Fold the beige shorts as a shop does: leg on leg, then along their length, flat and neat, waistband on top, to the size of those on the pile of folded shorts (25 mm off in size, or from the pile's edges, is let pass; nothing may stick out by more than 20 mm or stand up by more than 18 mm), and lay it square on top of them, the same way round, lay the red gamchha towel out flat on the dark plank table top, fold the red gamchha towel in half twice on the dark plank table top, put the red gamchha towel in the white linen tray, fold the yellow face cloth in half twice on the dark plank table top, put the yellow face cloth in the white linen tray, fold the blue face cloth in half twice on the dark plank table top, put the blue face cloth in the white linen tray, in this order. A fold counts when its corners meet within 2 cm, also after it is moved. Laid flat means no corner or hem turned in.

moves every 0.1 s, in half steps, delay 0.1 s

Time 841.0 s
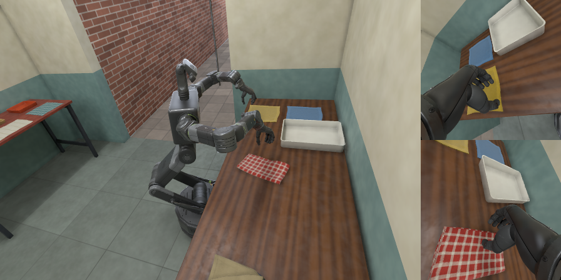C535 R551710525490599490585513550043t515518624i521575625m504576625r487576622l472578609e497643450 L543695628492600504400492505043t515482624i521424626m504424626r487424622l472422609e483664693

R504498506498518500500
R500496502498510500500
R498498500
hold
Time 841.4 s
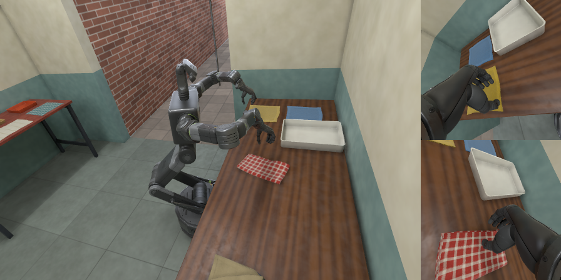C535 R552710527489599490591514538043t515518624i521575625m504576625r487576622l472578609e500642453 L543695628492600504400492505043t515482624i521424626m504424626r487424622l472422609e483664693

hold
hold
B500500499
B497497491
B491491476
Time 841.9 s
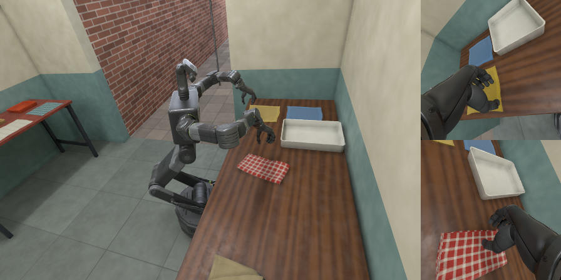C535 R552710526489599490592514537043t515518624i521575625m504576625r487576622l472578609e500642453 L543695627492600504400492505043t515482624i521424626m504424626r487424622l472422609e483664693

B485485458
R494496492502500498500 B479480444
B476477436
B474476433
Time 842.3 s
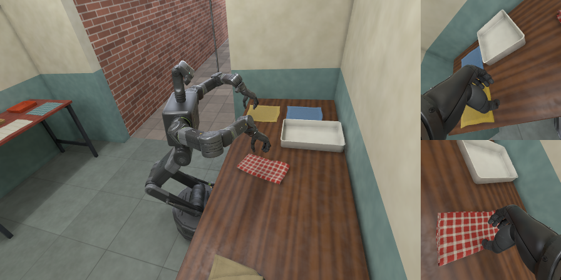C535 R539710504488599491596514525043t515518624i521575625m504576625r487577622l472578609e481642441 L543695606492600505402492518043t515482624i521424626m504424626r487424622l472422609e491664682

B476477435
B479480442
R501498504 B484485455
B489490471
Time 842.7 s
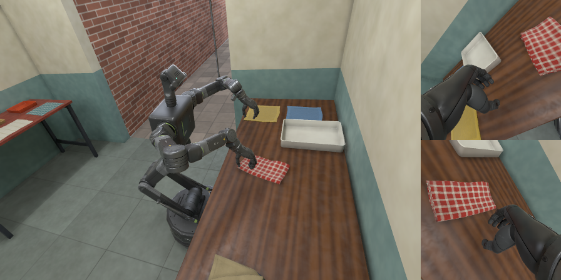C535 R516710476487599494599514507043t515518624i521575625m504576625r487576622l472578609e446642425 L538694575494600506407492536043t515482624i521424626m504424626r487424622l472422609e502664659

B495496488
hold
hold
hold
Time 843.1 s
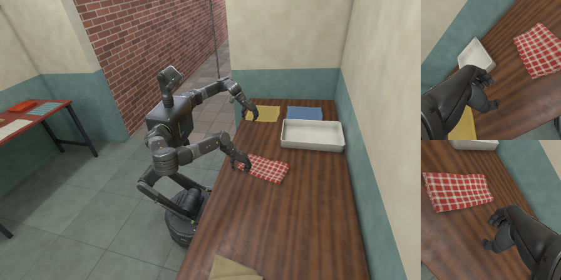C535 R511710473486599494599514504043t515518624i521575625m504576625r487576622l472578609e436642422 L537695571494600506408492539043t515482624i521424626m504424626r487424622l472422609e504664653

hold
hold
hold
hold
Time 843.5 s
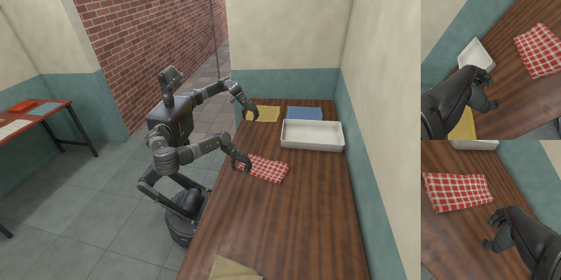C535 R511710473486599494599514504043t515518624i521575625m504576625r487576622l472578609e436642422 L537695571494600506408492539043t515482624i521424626m504424626r487424622l472422609e504664653

hold
R501500516
R502504533497502499500
R507508553496502499500
R509514566494502500500
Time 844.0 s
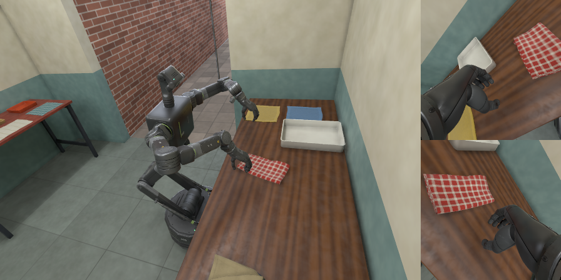C535 R512710475487599494599514503043t515518624i521575625m504576625r487577622l472578609e438641423 L537695571494600506408492539043t515482624i521424626m504424626r487424622l472422609e504664653

R512520574494502500500
R513522572494502500500e571494548
R512524568e565494550
R511526566496500499500
